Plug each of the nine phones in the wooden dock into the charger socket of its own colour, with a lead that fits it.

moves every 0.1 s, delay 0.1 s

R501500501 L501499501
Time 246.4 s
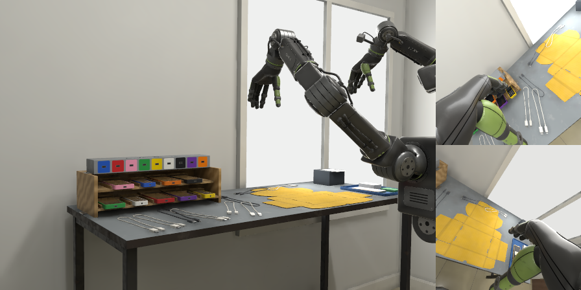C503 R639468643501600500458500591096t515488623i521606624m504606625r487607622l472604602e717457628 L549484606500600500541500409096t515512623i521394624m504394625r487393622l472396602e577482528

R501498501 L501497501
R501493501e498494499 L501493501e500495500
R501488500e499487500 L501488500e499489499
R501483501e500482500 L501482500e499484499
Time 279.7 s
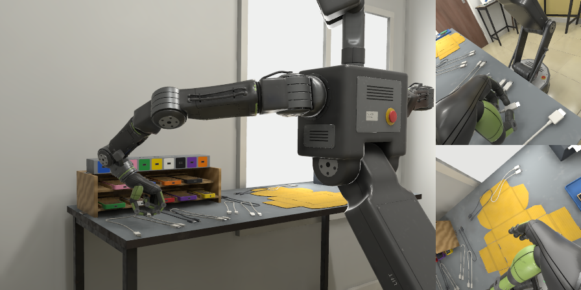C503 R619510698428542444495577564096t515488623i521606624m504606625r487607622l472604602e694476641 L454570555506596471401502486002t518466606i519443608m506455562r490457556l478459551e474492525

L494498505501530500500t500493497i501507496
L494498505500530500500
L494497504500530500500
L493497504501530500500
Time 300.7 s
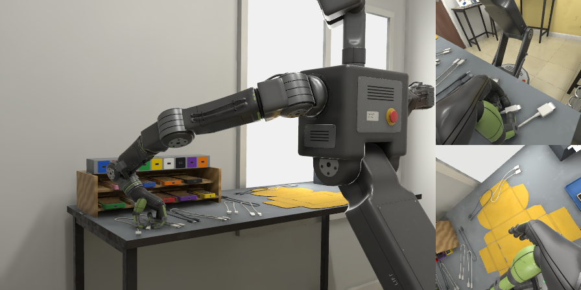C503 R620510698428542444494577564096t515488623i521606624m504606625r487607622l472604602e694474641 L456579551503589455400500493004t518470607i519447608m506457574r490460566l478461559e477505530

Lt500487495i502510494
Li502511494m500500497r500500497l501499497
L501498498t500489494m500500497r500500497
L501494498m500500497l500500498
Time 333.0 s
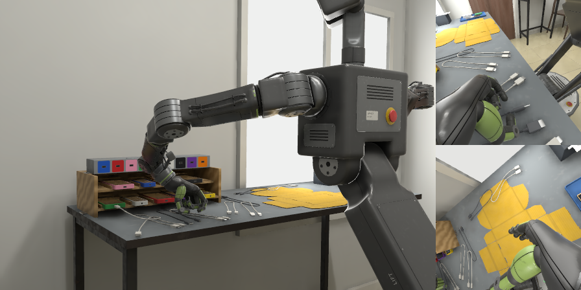C503 R620510698428542444495577564096t515488623i521606624m504606625r487607622l472604602e694474641 L486573581526589463418500442020t516477607i517428609m506456574r490460566l478461559e475498526

Lt501511512i500491509
Lt501506505
Lt499502501
Lt500501500
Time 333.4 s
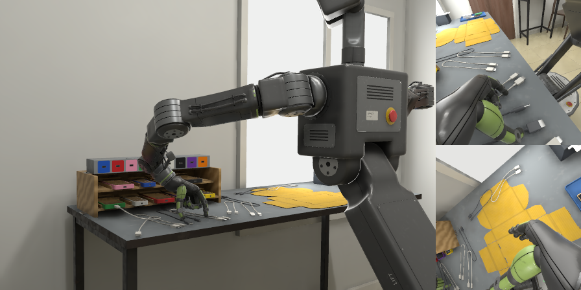C503 R620510698428542444495577564096t515488623i521606624m504606625r487607622l472604602e694474641 L486573581526589463418500442048t516496624i515410625m506456574r490460566l478461559e475498526

Lt499501500
hold
hold
L508495501502501497500
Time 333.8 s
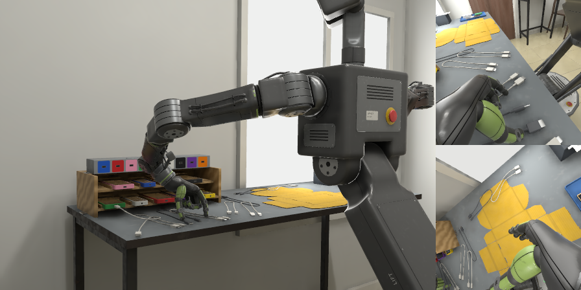C503 R620510698428542444495577564096t515488623i521606624m504606625r487607622l472604602e694474641 L486573581526589463418500442049t515497624i515410625m506456574r490460566l478461559e475498526

L516491502504501494500
L517491501505501493500
L515494501505501494500
L509501501503501496500
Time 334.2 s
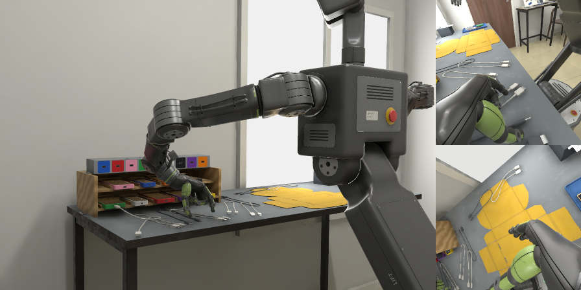C503 R620510698428542444494577564096t515488623i521606624m504606625r487607622l472604602e694474641 L493570583533589468418511444049t515497624i515410625m506456574r490460566l478461559e475499524

L504507500
L501508499
L500506499
L497503497
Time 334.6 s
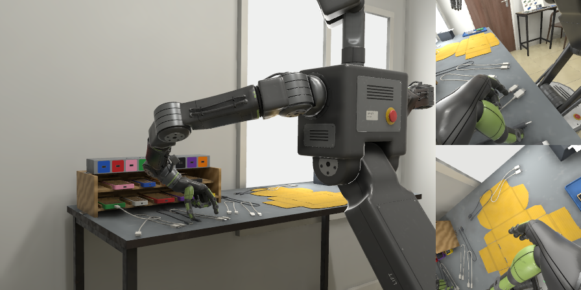C503 R620510698428542444495577564096t515488623i521606624m504606625r487607622l472604602e694474641 L494573583535588469418513444049t516497624i515410625m506456574r490460566l478461559e475501525

L494501494
L491501491
L488501490t498502500
L486501489
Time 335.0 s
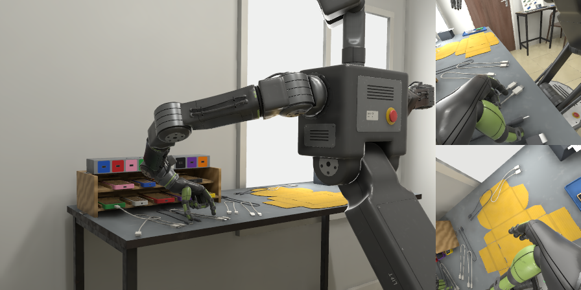C503 R620510698428542444494577564096t515488623i521606624m504606625r487607622l472604602e694474641 L492573581534588469418512444047t516495625i515410625m506456574r490460566l478461559e475501524

L486501489t498504500
L486501489
L486501489t497506499
L488501490
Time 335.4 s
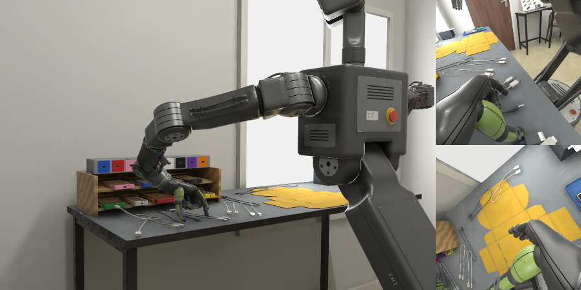C503 R620510698428542444494577564096t515488623i521606624m504606625r487607622l472604602e694474641 L486573578535588469418512444046t516494625i515410625m506456574r490460566l478461559e475501523

L490500491t498503498i500503496
L494497494t500494493i501512482
L498493498t501489484i501511483
L502491502499500501500t501489484i501509488
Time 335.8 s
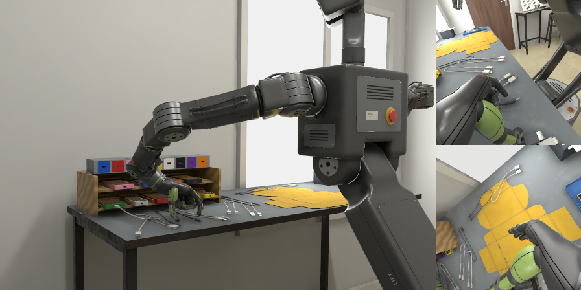C503 R619510698428542444495577564096t515488623i521606624m504606625r487607622l472604602e694474641 L483572575535588469418512444038t516492620i516420614m506456574r490460566l478461559e475501522

L505493504498500502500t501491489i501510497
L507498506498500504500t500490496i501512500
L507503509497500505500t501488499i500505500
L508505510497500505500i501505500
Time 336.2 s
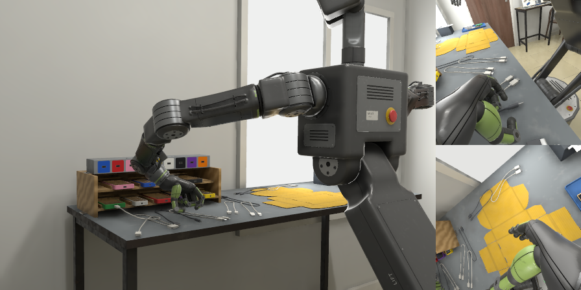C503 R620510698428542444495577564096t515488623i521606624m504606625r487607622l472604602e694474641 L485571578530589465417506444016t517476607i517433608m506456574r490460566l478461559e475499523

L507505510497500505500t500503499i501502499
L504503505498500504500t500504500i501503500
Lt500501500i500501500
hold
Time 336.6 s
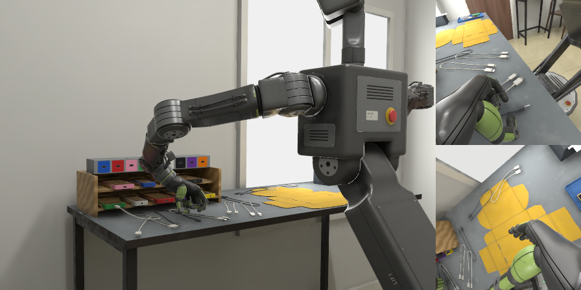C503 R620510698428542444495577564096t515488623i521606624m504606625r487607622l472604602e694474641 L487573581525589462417500444016t517476606i518435607m506456574r490460566l478461559e475499526

L500499499t500496500
Lt500498499i500503499
Lt501494498i501507498m500500497r500500498l501499498
Lt500498500i500502500m500500499r499500500l500499500
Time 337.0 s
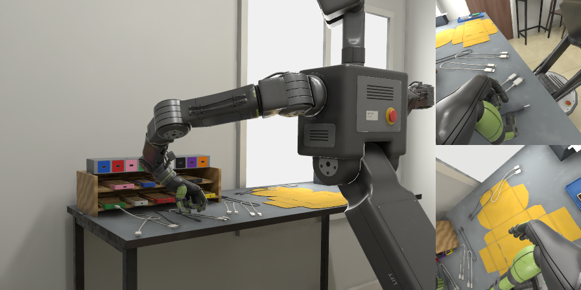C503 R620510698428542444495577564096t515488623i521606624m504606625r487607622l472604602e694474641 L487573581525589462417500444009t517472606i518438607m506456574r490460566l479461559e475499526

Li499497501m500500501r500500501
Lt500501501i499496501r500500501l500500501
hold
L501500498
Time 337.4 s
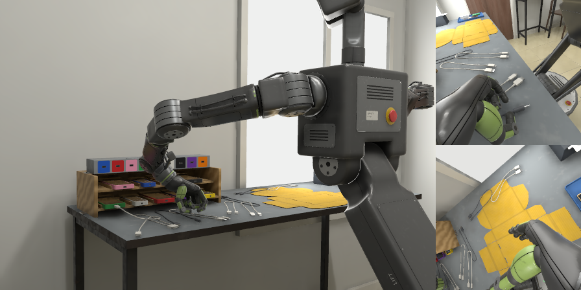C503 R620510698428542444495577564096t515488623i521606624m504606625r487607622l472604602e694474641 L487573581525589462417500444010t517471606i518436608m506457574r490460566l478461559e475499526

L505505493500501500500e499499499
L508510488500502500500
L506511490500502500500
L503512494
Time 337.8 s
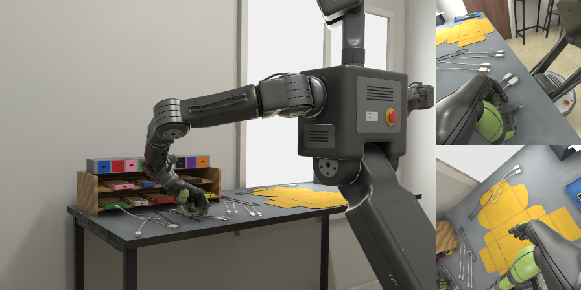C503 R620510698428542444495577564096t515488623i521606624m504606625r487607622l472604602e694475641 L489577578524589462416500446010t518471606i518436608m506456574r490460566l479461559e475499524

L501510498
L500507499
L500505499
hold
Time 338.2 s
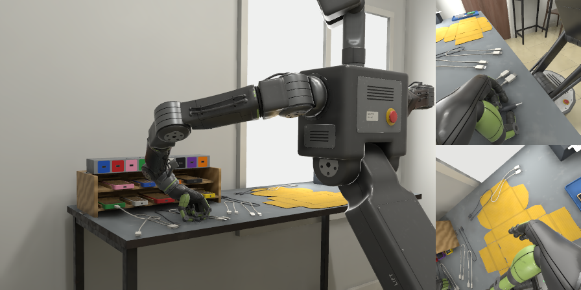C503 R620510698428542444494576564096t515488623i521606624m504606625r487607622l472604602e694475641 L489579578524589462416500446010t518471606i518436607m506456574r490460566l479461559e475500525

hold
L500503498i499499502
L500501498t499495501i500503502
hold
Li500504501
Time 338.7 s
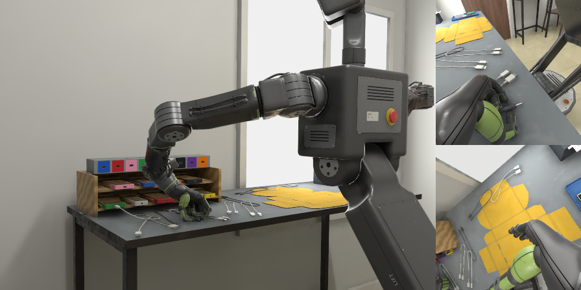C503 R620510698428542444495577564096t515488623i521606624m504606625r487607622l472604602e694475642 L490579578524589462416500446009t518470606i518437607m506457574r490460566l479461559e475500525

L499502497500500500500t499497500i500505500
L499502497i500505500
Li501505500
Lt500503500i501505500
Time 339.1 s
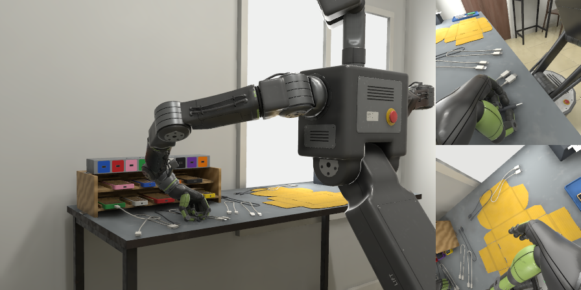C503 R620510698428542444495577564096t515488623i521606624m504606625r487607622l472604602e694475641 L490579578525589462416500446002t518466607i518441608m506457574r490460566l479461559e475500525

Li501505500
Li500505500
Lt500499499i500501499
Lt500494498i501504497m500500498r500500498l500500498
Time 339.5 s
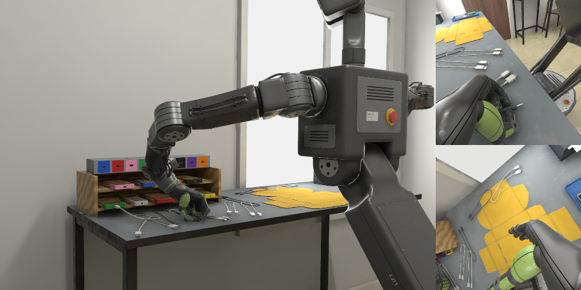C503 R620510698428542444494577564096t515488623i521606624m504606625r487607622l472604602e694475641 L490579578525589462416500446001t518467606i519446608m506457574r490460566l479461559e475500525

Lt500490496i501507495m500500497r500500497
Lt500490495i501508495m500500497r500500497l501500497
L500497499t501490496i502509495m500500497r500500497
L500493499m500500497r500500497l501499498
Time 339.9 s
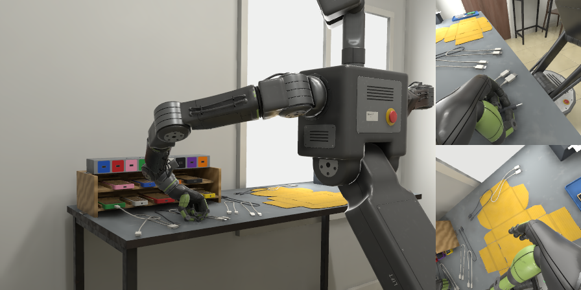C503 R620510698428542444495577564096t515488623i521606624m504606625r487607622l472604602e694475641 L489579578525589462416500446000t518465605i519447607m506456572r490460564l479461557e475501525

L500489499t500492497i502508496m500500497r500500497l501499498
L500487498t500495498i501505497m500500497r500500497l500500498
L500485499t499496498i500505497m500500497l500500498
L500484499t500496498m500500497r500499497l500500498
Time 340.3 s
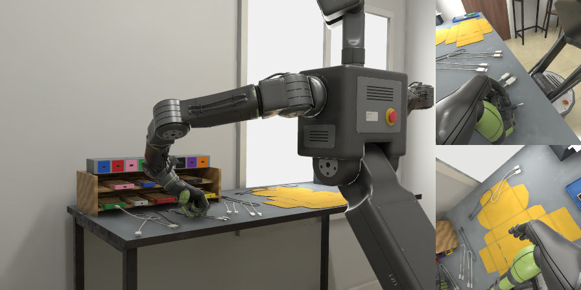C503 R620510698428542444495577564096t515488623i521606624m504606625r487607622l472604602e694475641 L489575577524589462416500446000t518465606i520446608m506456568r490460560l479460554e474498523

L500489499m500500497l500499498
Lm500500497l500499498
Lm500499498r500499498
hold
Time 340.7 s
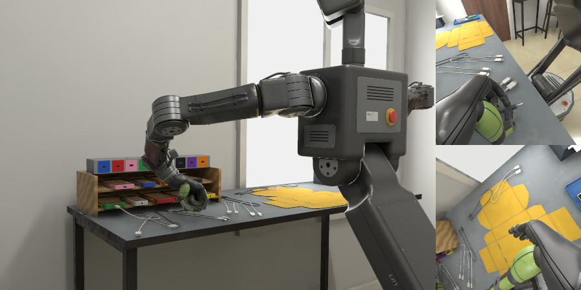C503 R620510698428542444494577564096t515488623i521606624m504606625r487607622l472604602e694475641 L489571577524589462416500446000t518465606i519447608m506456564r490459557l478459552e474497522

hold
Lr499498499l500499500
hold
L493497500t501493497i502507496r499499500
L482494502500501500500t501492496i502508495
L480494503500506500500t501491496i502509495
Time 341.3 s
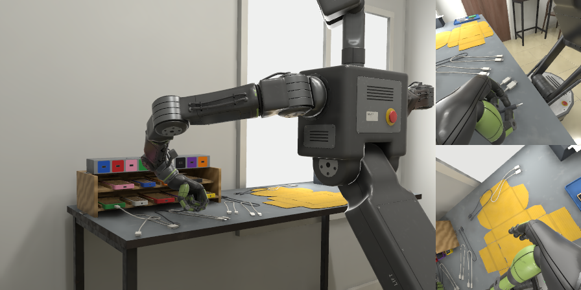C503 R620510698428542444495577564096t515488623i521606624m504606625r487607622l472604602e694475641 L488571577525589462416500446000t518465606i519447608m506455563r490457556l478458551e474497522

L486497503500514500500
L491498502500521500500t501490495i498510494
L493498501501526500500t503490495
L493497501501529500500t504491495i497507495
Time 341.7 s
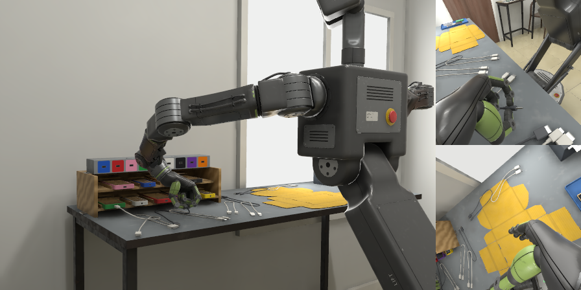C503 R619510698428542444495577564096t515488623i521606624m504606625r487607622l472604602e694475641 L481569579515589458405500468000t516464606i523448607m506455563r489457556l478458551e476498535

L493497501500531500500
L493498501500531500500
L493498501500530500500t502490495i502510494
L492498500501530500500t501491496i502508495
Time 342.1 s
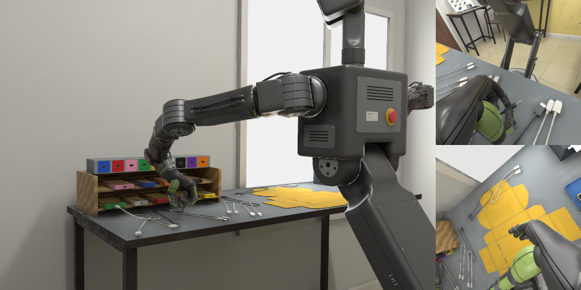C503 R620510698428542444495577564096t515488623i521606624m504606625r487607622l472604602e694475641 L477569580497590456400501508000t519464606i519447608m506455563r489457556l478458551e478498544

L492498499501531500500
L493498499501531500500
L493498499500530500500i498509494e503489509
L492498500500530500500e502489507
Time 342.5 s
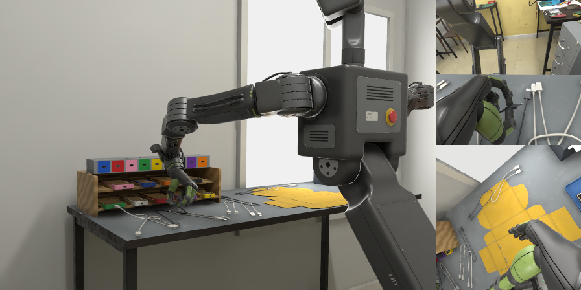C503 R620510698428542444495577564096t515488623i521606624m504606625r487607622l472604602e694475641 L473568580477590464415500553000t518464606i524448608m506455563r489457556l478458551e480496549

L492498500501530500500
L492498498501530500500i501508495
L491497498500530500500
L491498499500530499500
